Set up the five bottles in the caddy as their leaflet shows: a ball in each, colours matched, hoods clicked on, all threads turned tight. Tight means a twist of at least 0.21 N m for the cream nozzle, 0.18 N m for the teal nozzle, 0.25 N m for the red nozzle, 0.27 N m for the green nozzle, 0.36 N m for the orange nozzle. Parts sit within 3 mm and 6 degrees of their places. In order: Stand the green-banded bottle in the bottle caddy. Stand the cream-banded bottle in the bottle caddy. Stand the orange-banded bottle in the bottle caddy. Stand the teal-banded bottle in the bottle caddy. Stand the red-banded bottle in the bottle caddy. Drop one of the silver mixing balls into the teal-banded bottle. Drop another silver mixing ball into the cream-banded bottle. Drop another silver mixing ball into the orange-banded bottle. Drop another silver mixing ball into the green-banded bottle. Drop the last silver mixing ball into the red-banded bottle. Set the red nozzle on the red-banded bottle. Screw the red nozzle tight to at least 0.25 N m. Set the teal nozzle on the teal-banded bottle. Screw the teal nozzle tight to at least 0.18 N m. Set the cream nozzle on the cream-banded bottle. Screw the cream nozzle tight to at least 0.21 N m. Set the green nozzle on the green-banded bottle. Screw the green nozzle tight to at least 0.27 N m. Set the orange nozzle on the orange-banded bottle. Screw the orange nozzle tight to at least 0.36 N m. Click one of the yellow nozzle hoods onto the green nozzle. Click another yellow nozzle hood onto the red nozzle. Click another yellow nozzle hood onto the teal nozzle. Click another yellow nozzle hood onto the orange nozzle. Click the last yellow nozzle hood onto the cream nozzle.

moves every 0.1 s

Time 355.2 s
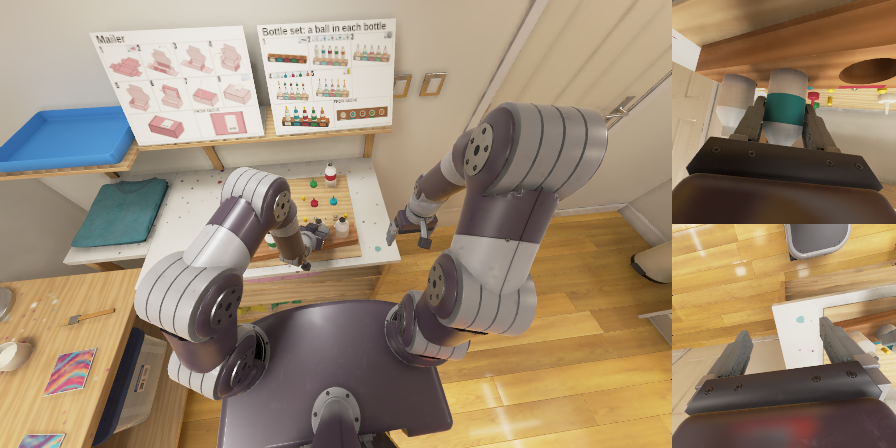C557 R555653334500600501401500487094e549539295 L487679360525564573405500533051e469574309

L500509498
hold
L499501498
hold
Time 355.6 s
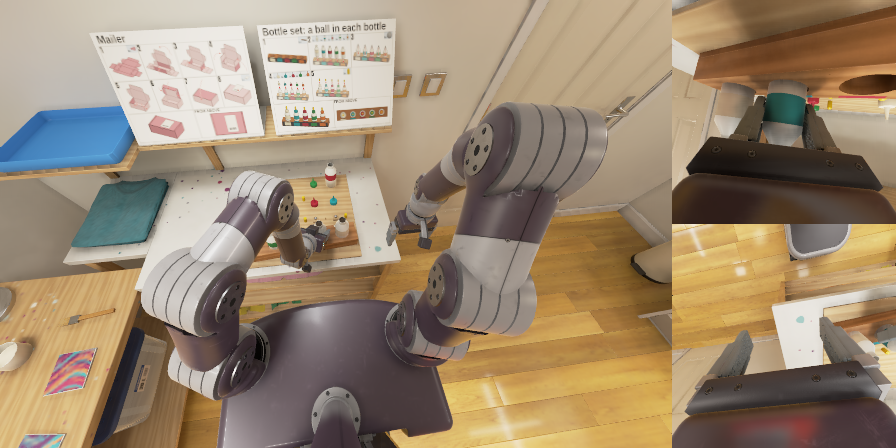C557 R555653335500600501401500487094e549539295 L487682360525564573405500533051e470576310

L500499499500500500500
hold
hold
hold
R500499499500500500474 L499499499500500500517
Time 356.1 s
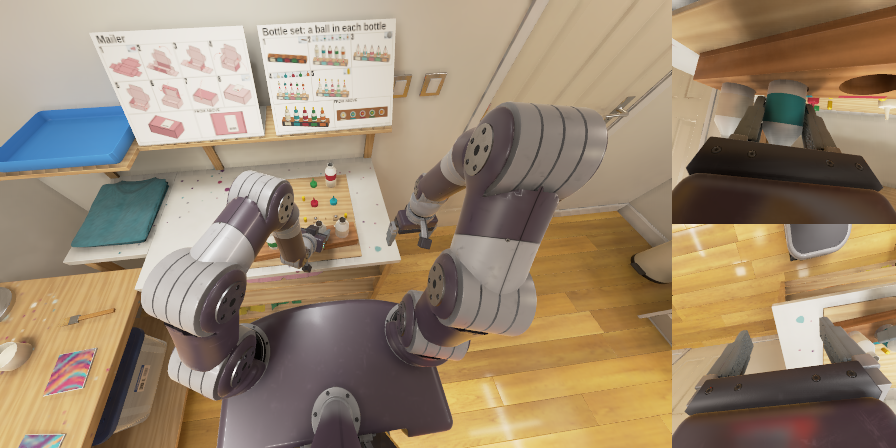C557 R555653335500600501401500487094e549539295 L487681360525564573405500533051e470576310

hold
R499499499
L500499499
hold
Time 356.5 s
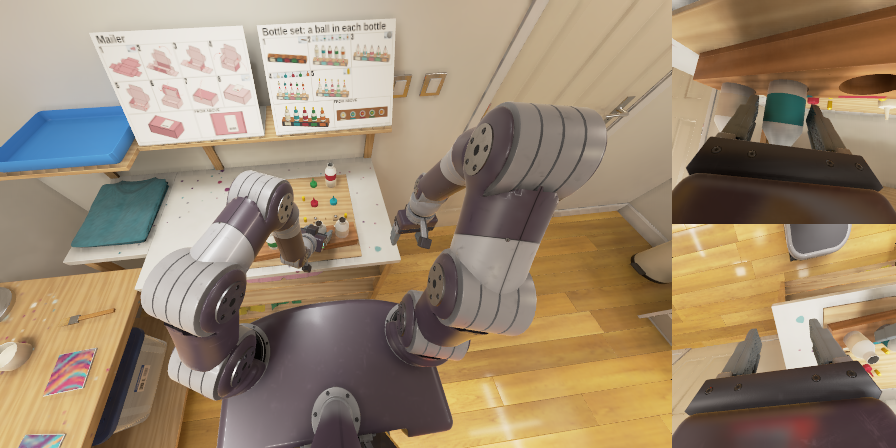C557 R554653335500600501401500487068e549539295 L487681360525564573405500533068e470576310

R496495505500499500500 L498493494
R492490514500497500500 L495484488499500500500
R485493529501496500500 L489471480499499500500
R477501544502495500500 L483460474500498500500
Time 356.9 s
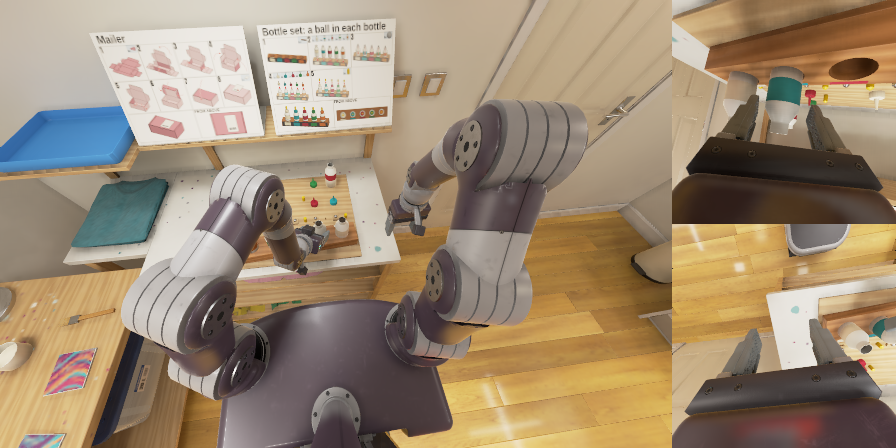C557 R550650345500600501402500483068e547540298 L483672353524565572405500532068e468569305

R471507553506495501500 L473458474500495500500
R468509557511496503500 L462461477499491501500
R466507557515497504500 L451473485498487501500
R465505556518498504500 L441486493498483500500
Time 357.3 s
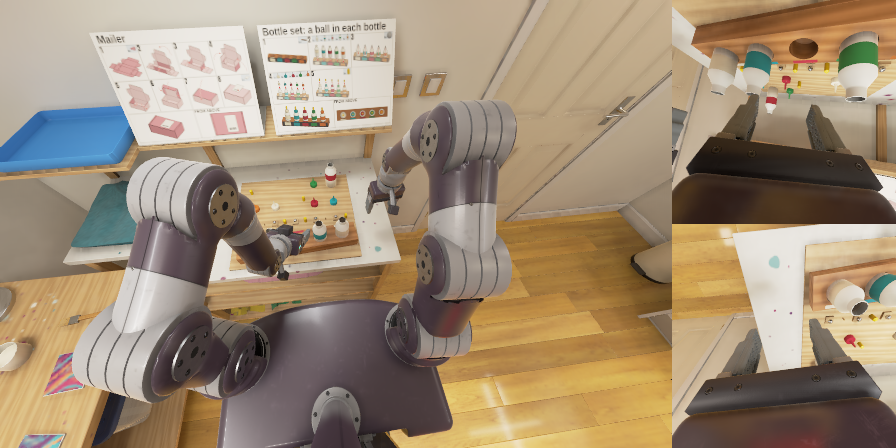C557 R536654369496599517403500477068e542547312 L466658345513566574401500517068e458553292

R463504557519499504500 L435493498498480500500
R462503558520499505500 L433496499498478501500
R462502557521499505500 L433496499498478501500
R462501555520500505500 L434495498497478500500
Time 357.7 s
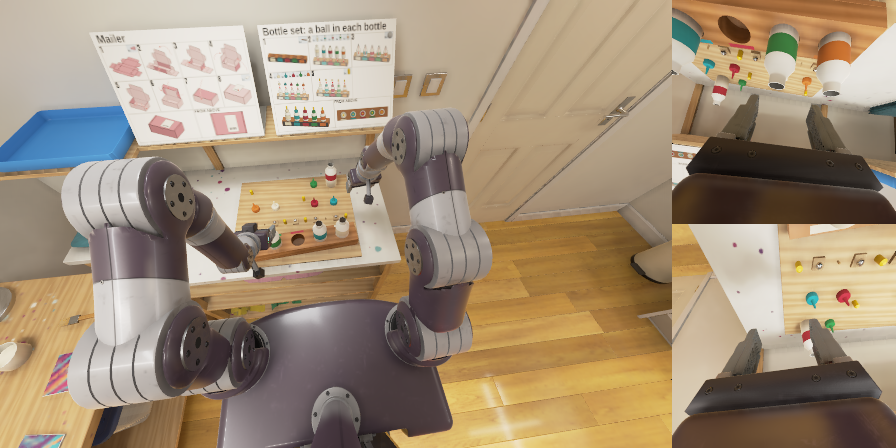C557 R520656394490590543403501476068e535555320 L438656345491569572401501486068e447550288

R462501554518499505500 L435494498498479500500
R462502554517498505500 L435494497498480501500
R463506552513498504500 L437495497498481501500
R465510549509497503500 L440495498499482501500
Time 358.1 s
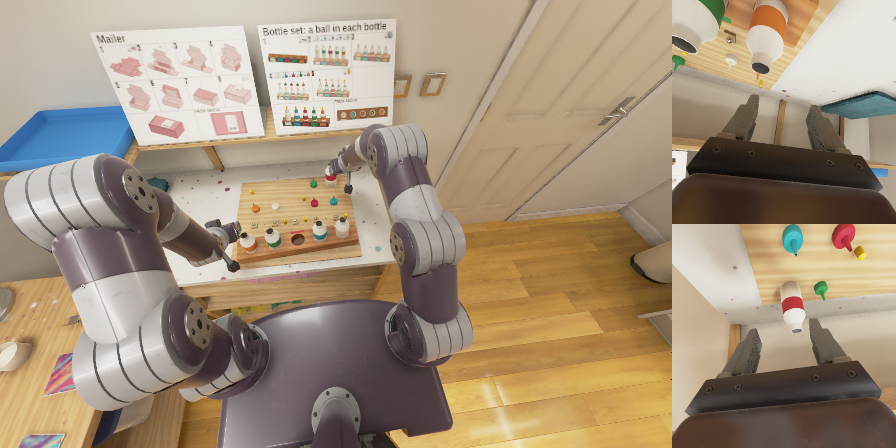C557 R503658418484579559404500474068e528568330 L410655344472571565409500459068e438548286

R474512537 L453496498500486501500
R485512522503499501500 L469496497500491501500
R493507510 L484497497500495501500
hold
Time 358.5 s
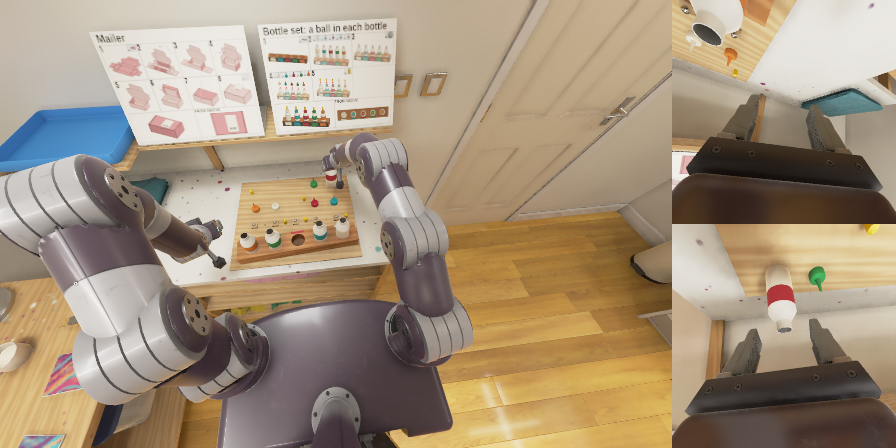C557 R497662427482577561404500472068e524580336 L399654343464571561414500450068e433548285

hold
hold
L500499499
hold
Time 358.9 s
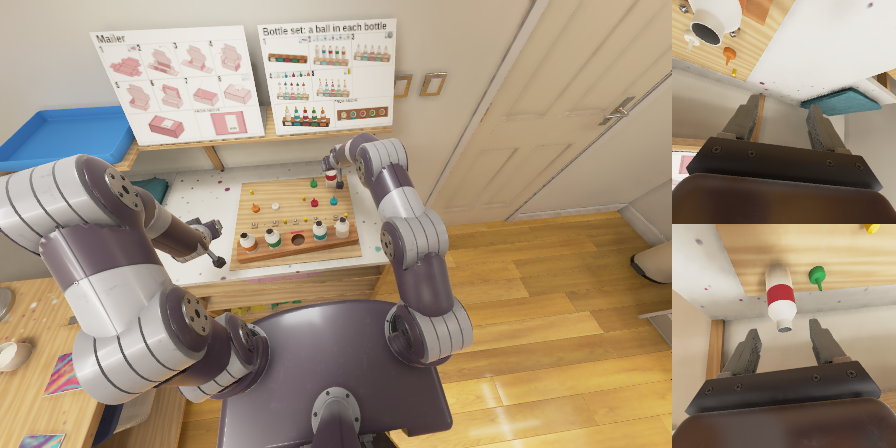C557 R497662427482577562404500472068e524580336 L398654343464570561414500449068e433549286

hold
R501499499
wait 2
R501499499
R501498498
hold
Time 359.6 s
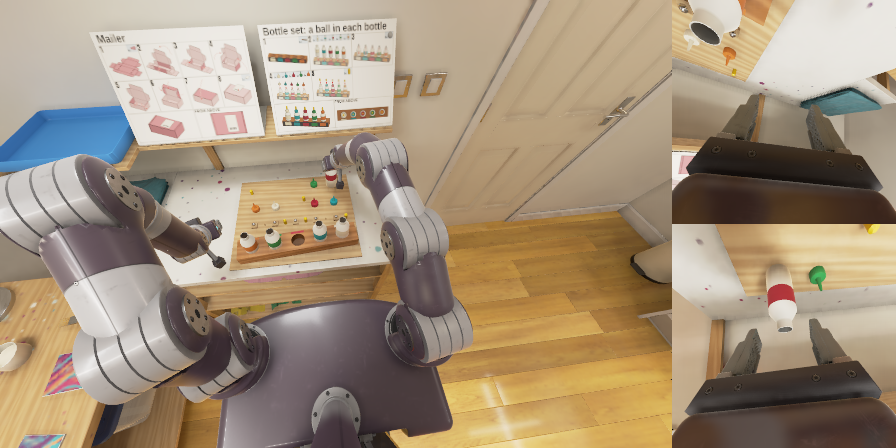C557 R498662427482577562404500472068e524580336 L398654343464570561414500449068e433549286

hold
R501499499
hold
R501502501
R499510504
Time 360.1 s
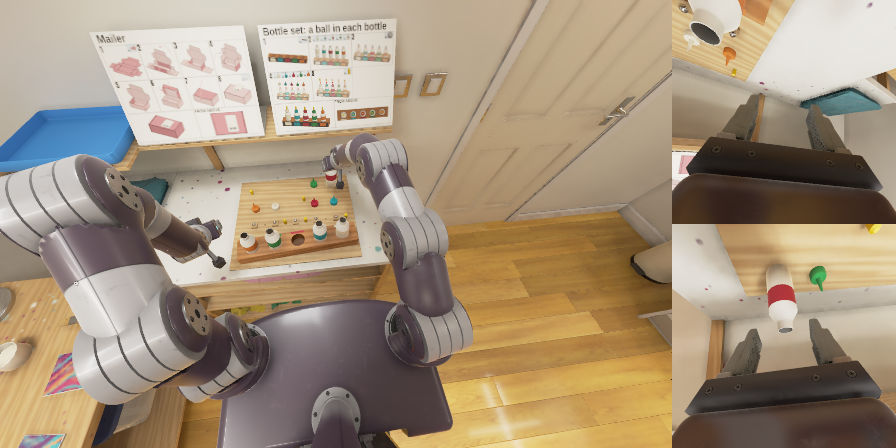C557 R498663428482577562404500472068e524580337 L398654343464570561414500449068e433549286

R498520508
R496529513
R496533516
R496530514501499500500
